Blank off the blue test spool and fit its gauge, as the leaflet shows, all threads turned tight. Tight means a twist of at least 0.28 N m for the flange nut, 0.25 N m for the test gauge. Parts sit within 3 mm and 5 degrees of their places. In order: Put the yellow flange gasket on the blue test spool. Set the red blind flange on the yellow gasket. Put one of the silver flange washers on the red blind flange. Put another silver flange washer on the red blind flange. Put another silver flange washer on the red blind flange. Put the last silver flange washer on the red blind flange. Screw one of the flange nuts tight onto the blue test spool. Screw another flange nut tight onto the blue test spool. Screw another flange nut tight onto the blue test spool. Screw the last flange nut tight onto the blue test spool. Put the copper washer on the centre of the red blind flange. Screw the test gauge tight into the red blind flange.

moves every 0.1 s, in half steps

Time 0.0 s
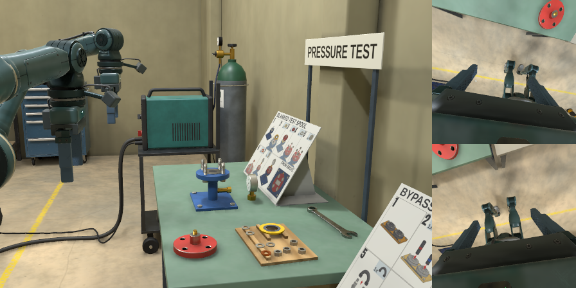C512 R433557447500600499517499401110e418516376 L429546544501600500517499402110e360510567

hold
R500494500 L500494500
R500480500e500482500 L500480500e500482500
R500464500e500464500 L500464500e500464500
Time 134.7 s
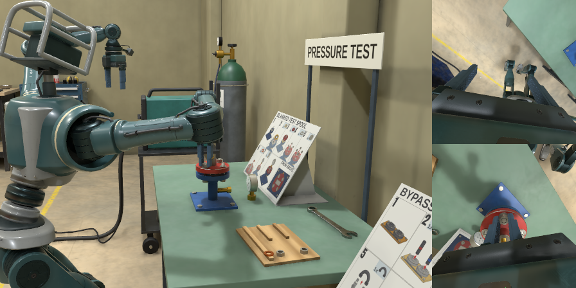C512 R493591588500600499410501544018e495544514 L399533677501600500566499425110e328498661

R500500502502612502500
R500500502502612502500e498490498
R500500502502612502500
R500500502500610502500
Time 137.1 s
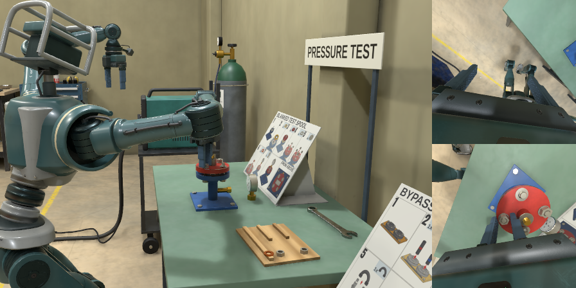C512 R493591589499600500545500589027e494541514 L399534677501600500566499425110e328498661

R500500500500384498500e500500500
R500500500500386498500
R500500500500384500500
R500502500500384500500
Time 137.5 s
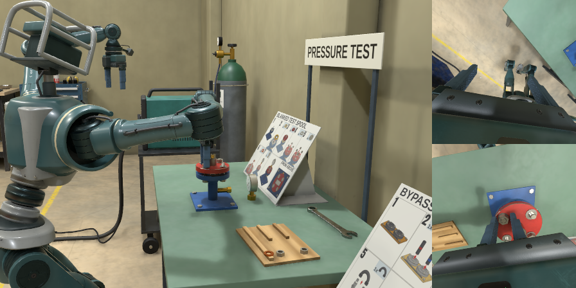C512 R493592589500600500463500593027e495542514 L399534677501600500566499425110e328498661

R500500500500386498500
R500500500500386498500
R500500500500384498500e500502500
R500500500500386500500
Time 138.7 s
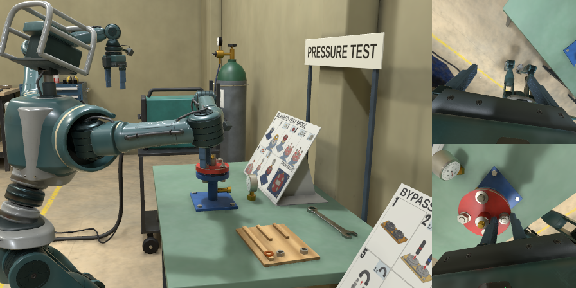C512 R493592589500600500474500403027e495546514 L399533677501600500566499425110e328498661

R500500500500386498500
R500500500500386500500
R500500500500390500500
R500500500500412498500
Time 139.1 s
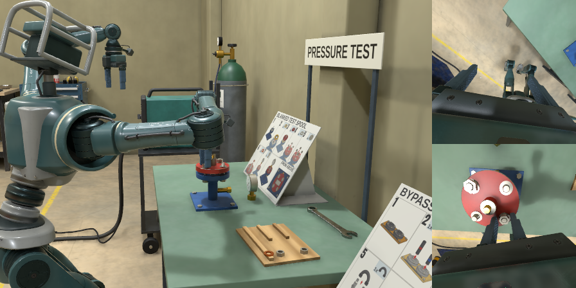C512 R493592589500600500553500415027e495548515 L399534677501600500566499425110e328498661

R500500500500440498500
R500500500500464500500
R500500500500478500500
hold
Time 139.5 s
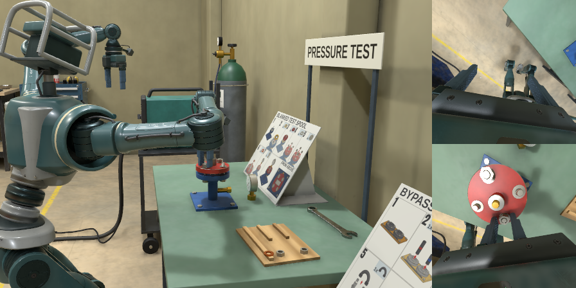C512 R493592589500600500577500437027e495549515 L399534677501600500566499425110e328498661

hold
hold
R500500500500500500483
hold
hold
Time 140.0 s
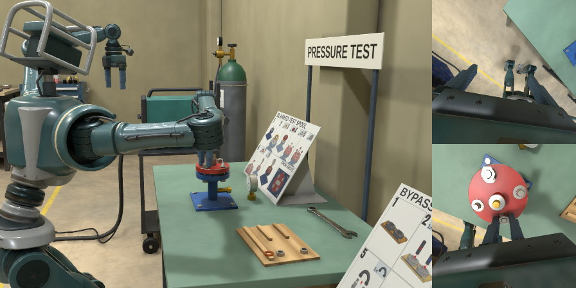C512 R493591588500600500578500438019e495549515 L399534677501600500566499425110e328498661

hold
hold
hold
R500500502500524502500e500494502
R500500502500568502500
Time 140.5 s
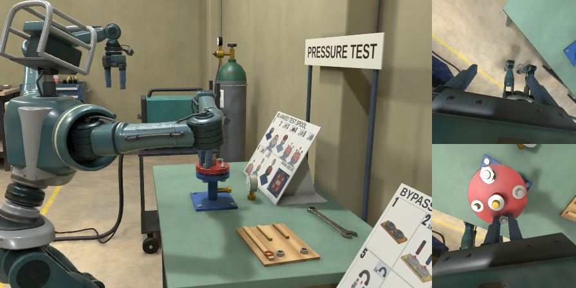C512 R493592588500600500574500433018e495548515 L399533677501600500566499425110e328498661

R500500502500602502500
R500500500500612502500e498490498
R500500502502612502500
R500500502502614502500
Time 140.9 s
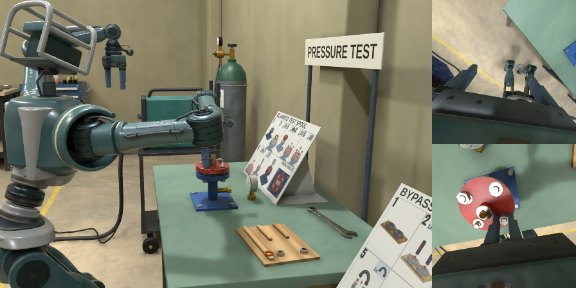C512 R493592588501600500507500400018e495546514 L399534677501600500566499425110e328498661

R500500502502614502500
R500500502502614502500
R500500502502614502500
R500500502502614502500e498490498
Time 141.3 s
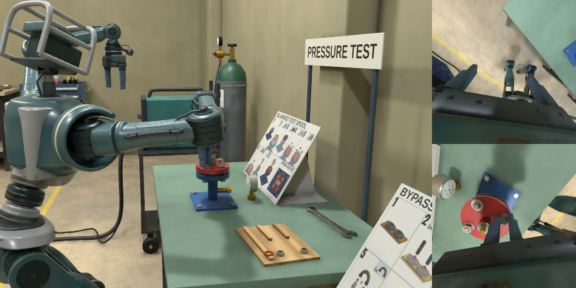C512 R493592588500600500431500428018e495546515 L399533677501600500566499425110e328498661

R500500502502614502500
R500500502502614500500
R500500502500614502500
R500500502500614502500
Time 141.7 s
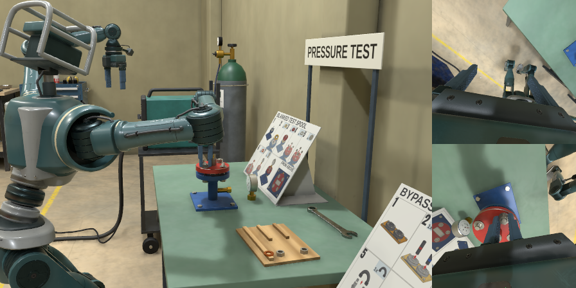C512 R493592588500600499400500501018e495545514 L399533677501600500566499425110e328498661

R500500502502614500500e498490498
R500500502502614500500
R500500502502614502500
R500500502502614502500
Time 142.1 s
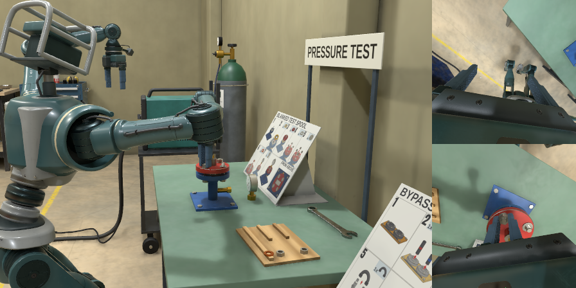C512 R493592588500600499433501575018e495543514 L399533677501600500566499425110e328498661

R500500502502602502500
R500500502500580502500
R500500502500552500500
R500500502500526500500
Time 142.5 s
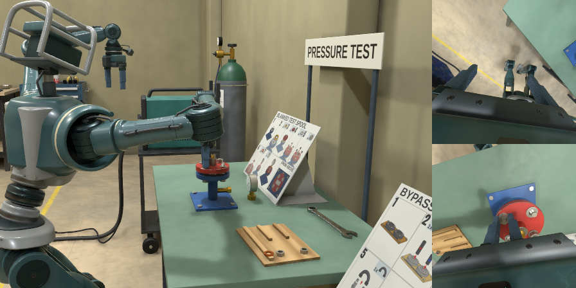C512 R493592588500600499484501599018e495543514 L399534677501600500566499425110e328498661

hold
hold
R500500502502506500510
R500500502502506500508
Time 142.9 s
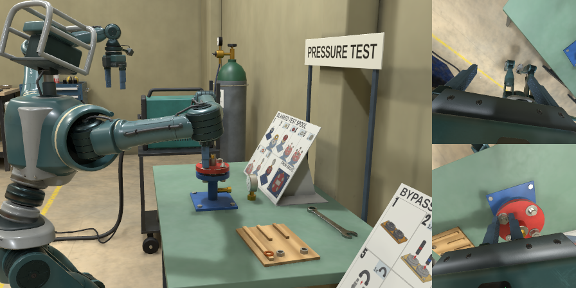C512 R493592589500600500488500599026e495543514 L399534677501600500566499425110e328498661

hold
R500502498
R500490498e498490500
R500470498e496478502
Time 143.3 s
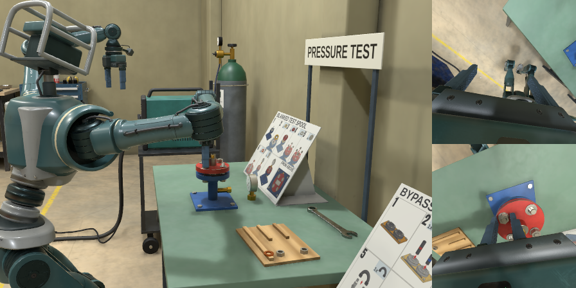C512 R493590589500600500489500599027e495542514 L399534677501600500566499425110e328498661

R500454496500496500504e496480500
R505448489500492500500
R515464472500490500500
R528492447500486500500
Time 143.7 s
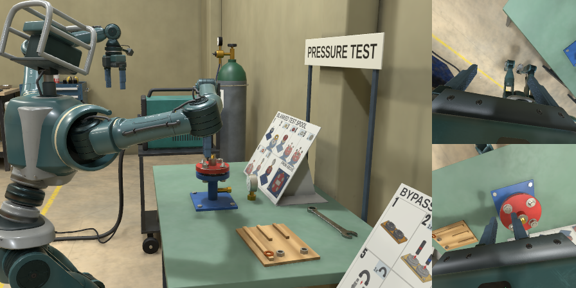C512 R495582584500600500483500599031e494539512 L399534678501600500566499425110e328498661

R541518422500482500500
R554532401500482500500
R559538390498482500500
R561538388498484500500
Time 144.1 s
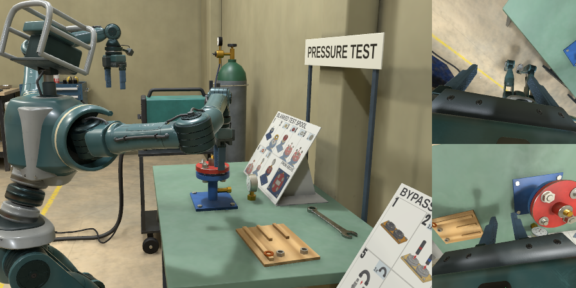C512 R506588563500600500470500596031e489546494 L399534677501600500566499425110e328498661

R561536390500484498500
R559536388500482498500
R559536388498482500500
R559538390498482500500
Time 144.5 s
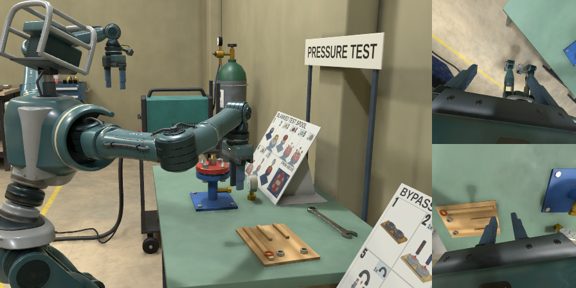C512 R518596539499600500459500591031e481552478 L399533677501600500566499425110e328498661

R561538390500482498500
R561538386500482498500
R559536388498482498500
R561536390498482500500
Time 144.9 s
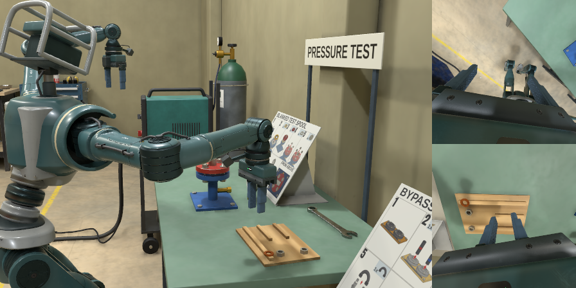C512 R530604515500600500447500585031e473555469 L399534677501600500566499425110e328498661

R559536392498482500500
R556538398500482498500
R544536416500484498500
R528534447498488498500
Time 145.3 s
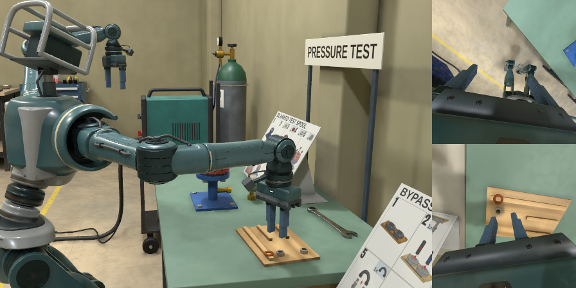C512 R540612496500600500438500578031e471556467 L399533677501600500566499425110e328498661

R515526474498492500500
hold
R502502500
hold
hold
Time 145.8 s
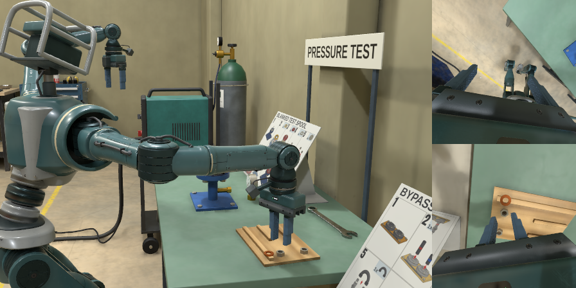C512 R541615493500600500436500577031e471556468 L399534677501600500566499425110e328498661

hold
hold
R500500502
hold
R500502502
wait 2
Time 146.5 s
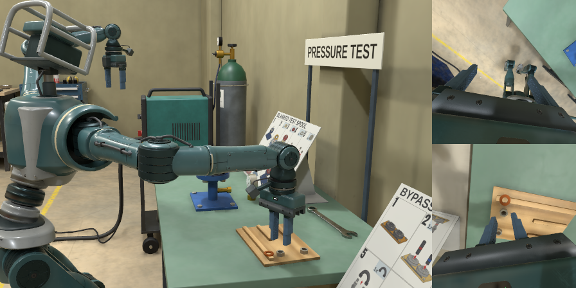C512 R541615494500600500436500577031e472556468 L399534677501600500566499425110e328498661

R500514500
R500528498500502500500
R500534498
R500530500500502500500
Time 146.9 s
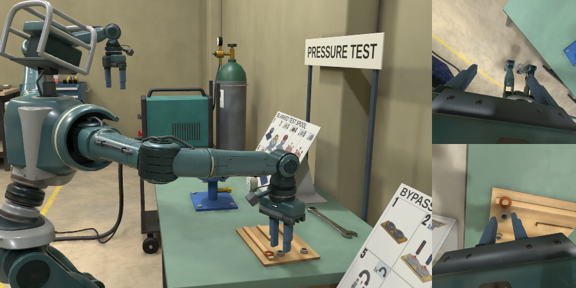C512 R541620494500600499437500577031e472556468 L399534677501600500566499425110e328498661

R498522500
R500514500
R500508500
R500506500
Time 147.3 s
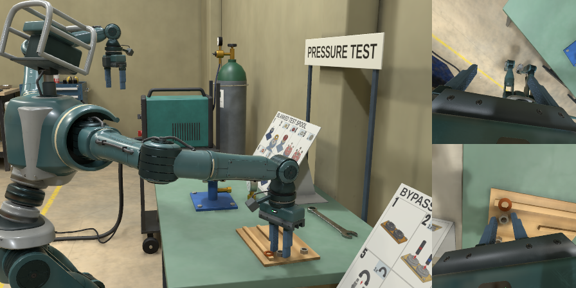C512 R541623494500600500437500578031e472556468 L399534677501600500566499425110e328498661

hold
hold
R500500500500502500479
hold
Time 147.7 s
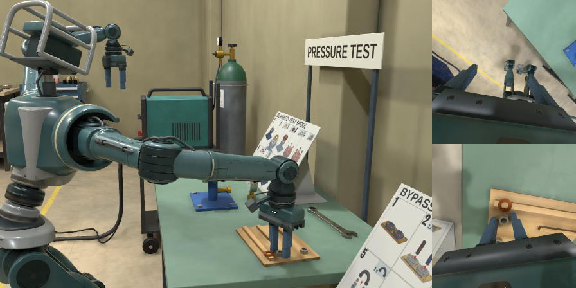C512 R541623494500600500438500578025e472556468 L399534677501600500566499425110e328498661

hold
hold
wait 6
R500498498
hold
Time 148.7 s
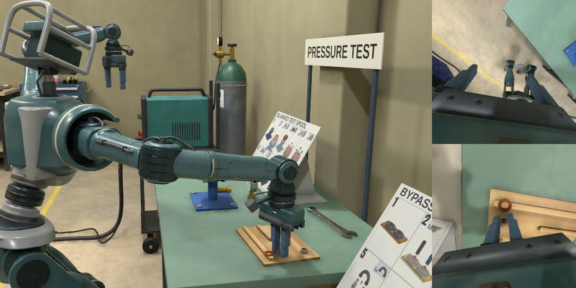C512 R541623494500600499438500578018e472556468 L399534677501600500566499425110e328498661

hold
hold
R498480504
R494458513500496500500
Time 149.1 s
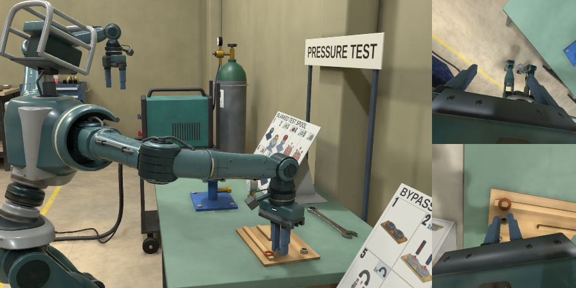C512 R541620494500600499437500578018e472556468 L399534677501600500566499425110e328498661

R485446547500476498500
R471446581500450500500
R461448610500426500500
R455452626500410500500
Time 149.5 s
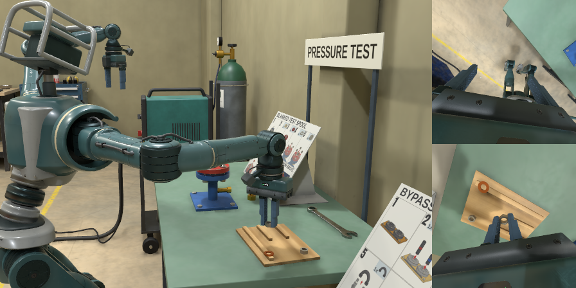C512 R535609512501600500412501547018e473556469 L399534677501600500566499425110e328498661

R453456628500406500500
R451456631500402500500
R451456629500402502500
R451456629500402502500e545482566
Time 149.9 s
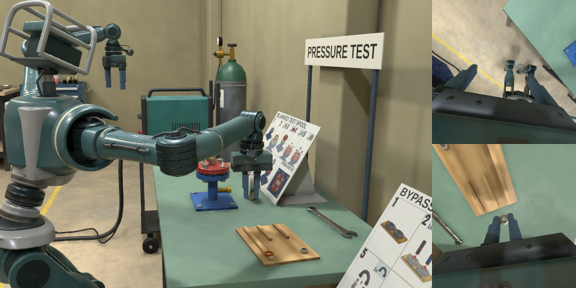C512 R525600540500600500403500477018e481555478 L399534677501600500566500425110e328498661

R453456628500404500500e546478574
R453456628500404500500e545476584
R453456628500404500500
R453456628502402500500
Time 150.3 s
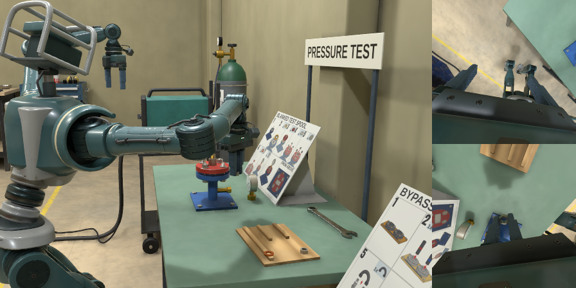C512 R516590567500600499441500419018e490550495 L399534677501600500566499425110e328498661

R453458626502402500500
R456462618500406500500
R468478589500424498500
R479494558502442500500
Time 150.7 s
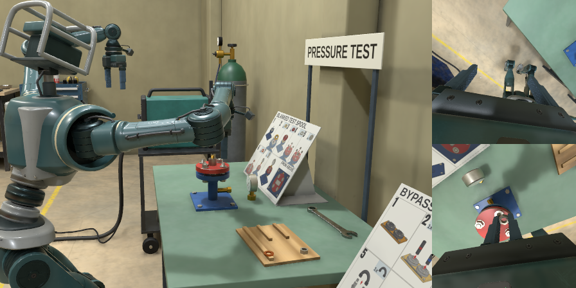C512 R508584589500600500500500400018e495546516 L399534678501600500566499425110e328498661

R491502525502470500500
hold
hold
R502500498500500500500
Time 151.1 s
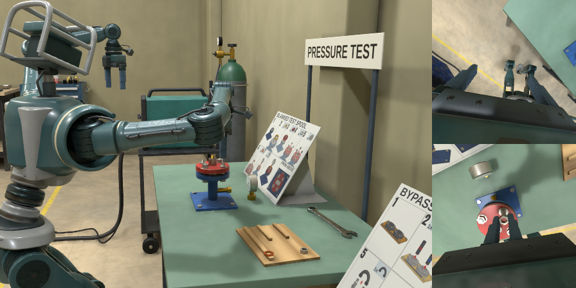C512 R507584591500600501508500400018e496546519 L399534677501600500566499425110e328498661

hold
R500500500
R500502500
R500508502
R500514502
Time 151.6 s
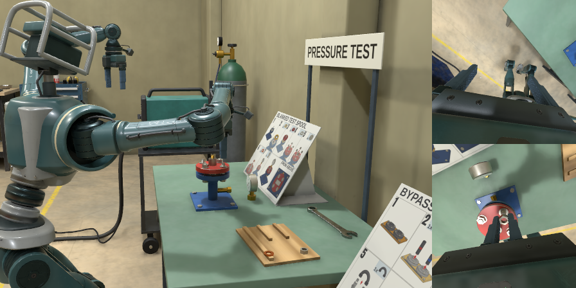C512 R507585591500600500508500400018e496546519 L399534677501600500566499425110e328498661

R500516502
R500516500
R500514500
R500510500
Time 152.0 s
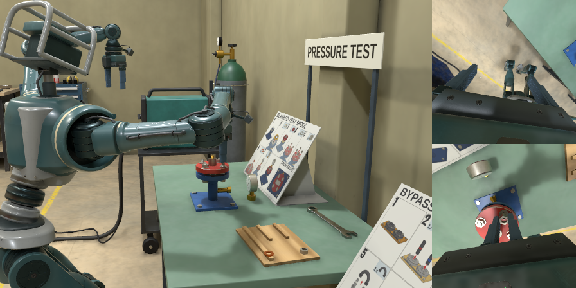C512 R507588591500600500508500400018e496548518 L399534677501600500566499425110e328498661

R500508500
R500508500
R500506500e500496500
R500506500e500496500
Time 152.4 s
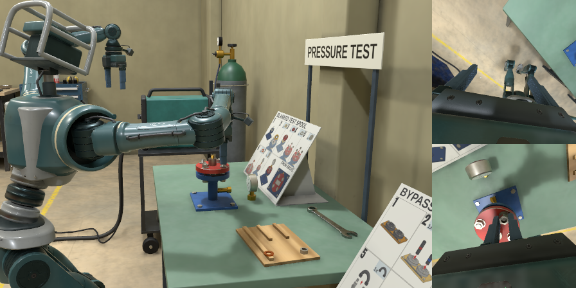C512 R507590591500600500508500400018e496548518 L399533677501600500566499425110e328498661

Re500498500
hold
hold
hold
R500500500500546500500
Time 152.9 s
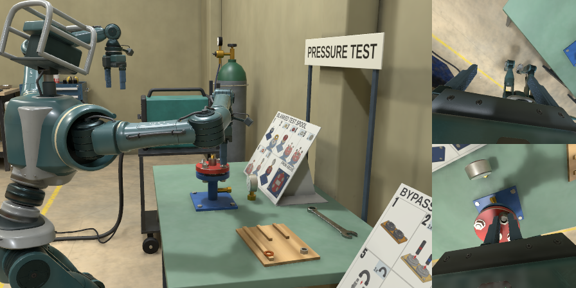C512 R508590591500600500508500400018e496548518 L399534677501600500566499425110e328498661

R500500500500592502500
R500500500500614502500
R500500500500616502500
R500500500502614502500e498490496
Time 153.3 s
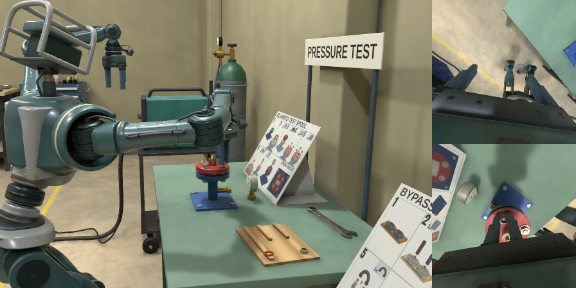C512 R508590591500600500439500421018e496548518 L399534677501600500566499425110e328498661

R500500500500614502500
R500500500500614502500
R500502500500614502500
R500502500500614502500
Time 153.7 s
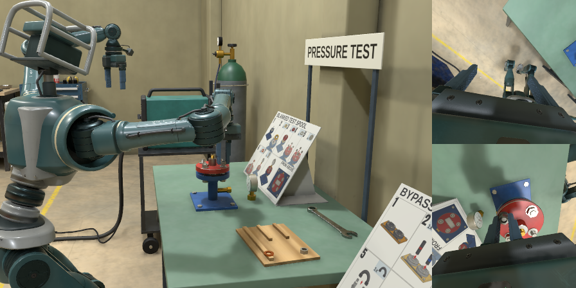C512 R508590591500600500400500492018e496546518 L399534677501600500566499425110e328498661

R500502500500614502500
R500502500500616502500
R500500500500616502500e498490498
R500500500500614502500
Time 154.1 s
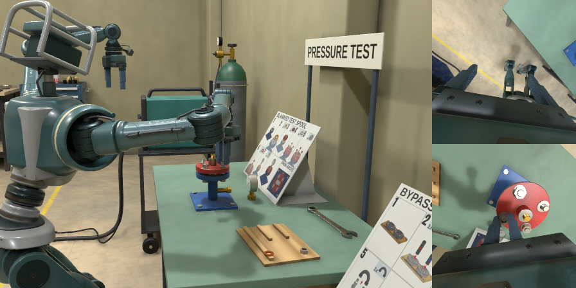C512 R508590591500600500427501569018e495545518 L399534677501600500566499425110e328498661

R500500500502614502500
R500500500502614502500
R500500500502614502500
R500500500502616502500
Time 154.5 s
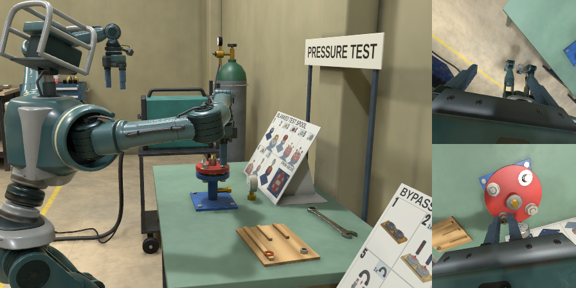C512 R507590591500600500501500600018e495545518 L399534677501600500566499425110e328498661

R500500500502616502500
R500500500502614504500e498488498
R500500500502616504500
R500500500500614502500
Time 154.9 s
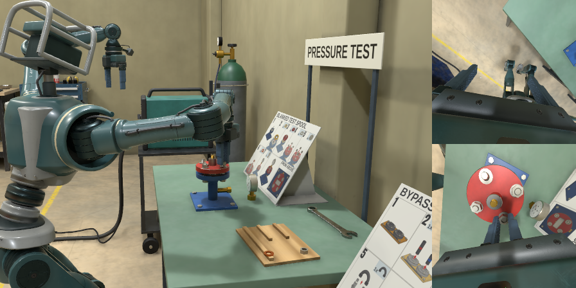C512 R507590591499600500575500566018e495543518 L399533677501600500566499425110e328498661

R500500500500608502500
R500500500500568502500
R500500500500526502500
hold
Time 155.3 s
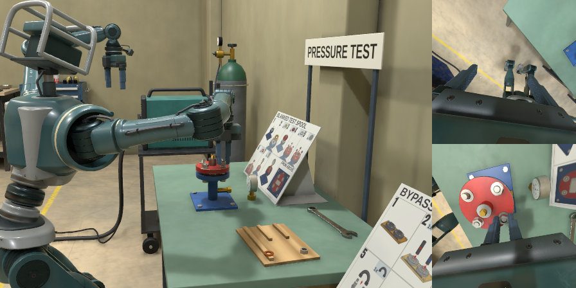C512 R508590591500600501598500520018e495543517 L399534677501600500566499425110e328498661

hold
R500500500500500500510
R500500500500500500509
hold
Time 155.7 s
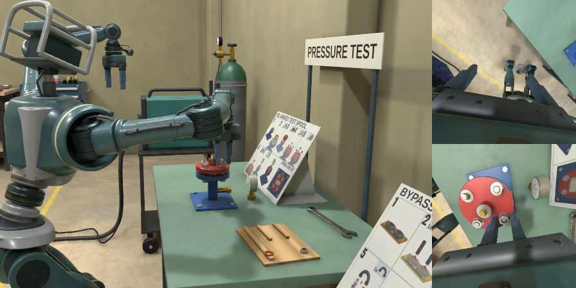C512 R508590591500600501598500520027e495543517 L399534677501600500566499425110e328498661

hold
R500500500498492500500
R500502500498454500500
R500502500500412500500
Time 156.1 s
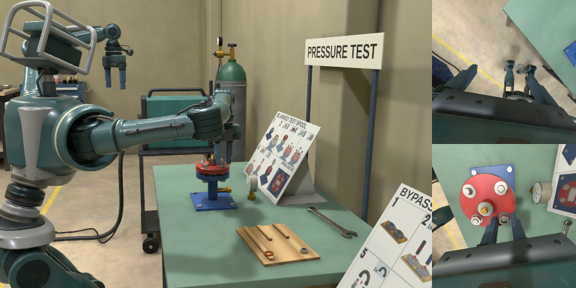C512 R508591591500600500591500541027e495543518 L399534677501600500566499425110e328498661

R500500500500390500500
R500500500500386498500
R498500500500386498500
R500500500500386498500e500500500
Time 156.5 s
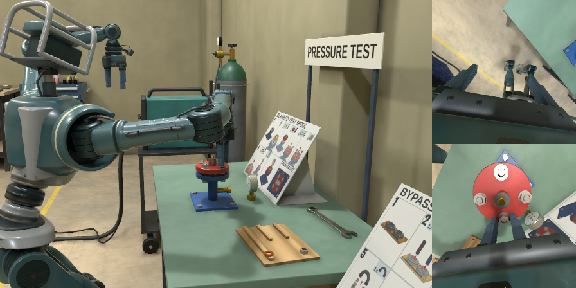C512 R507590591500600500532500595027e495545518 L399534677501600500566499425110e328498661

R500500500500386498500
R500500500500384500500
R500500500500386500500
R500500500500388498500
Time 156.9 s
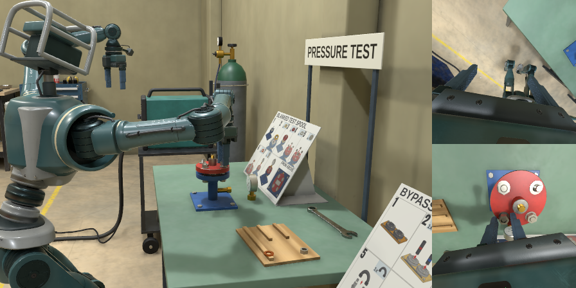C512 R508590591500600500451500587027e495545518 L399534677501600500566499425110e328498661

R500500500500386498500e500500500
R500500500500384498500
R500498500500384500500
R500500500500384500500
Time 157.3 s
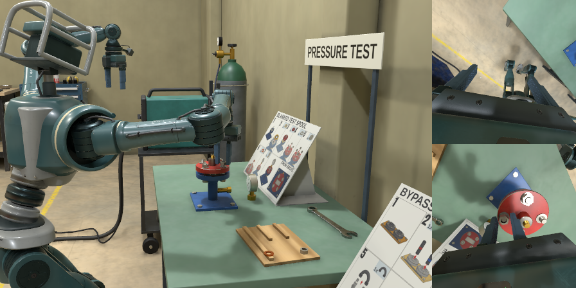C512 R507590591500600500402500521027e496546518 L399534677501600500566499425110e328498661

R500500500500386498500
R500502500500386498500e500498500
R500500500500386498500
R502500500500386500500
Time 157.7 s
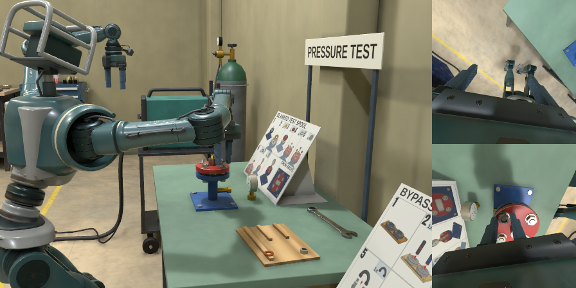C512 R507590591500600500418501442027e496546518 L399534677501600500566499425110e328498661

R500500500500386500500
R500500500500386498500
R500500500500384498500
R500500500500386498500
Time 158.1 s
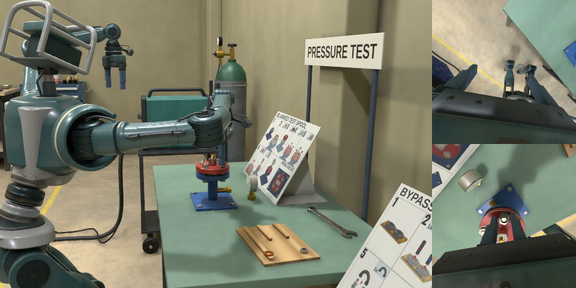C512 R508590591500600500487500401027e496548518 L399534677501600500566499425110e328498661

R500500500500384500500e500496502
R500500500500388500500
R500500500500410498500
R500500500500438498500
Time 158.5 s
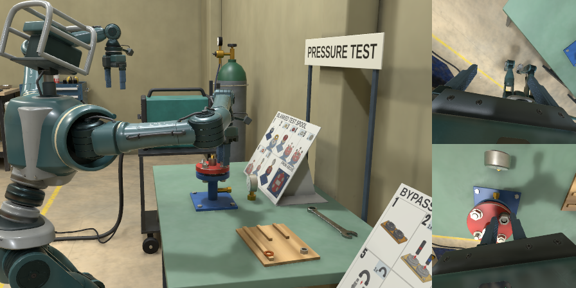C512 R508591591500600501555500417027e496548518 L399534677501600500566499425110e328498661

R500500500500464500500
R500500500500480500500
hold
R500500500500498500500
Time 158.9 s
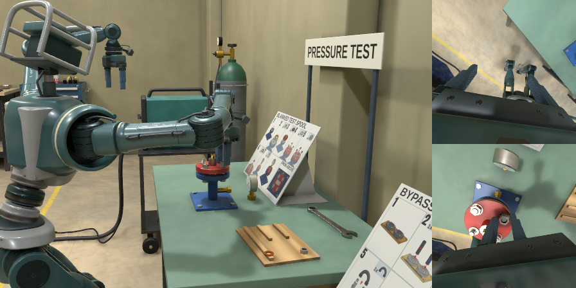C512 R508590591500600501566501425027e496548518 L399534677501600500566499425110e328498661

hold
R500500500500500500483
hold
hold
hold
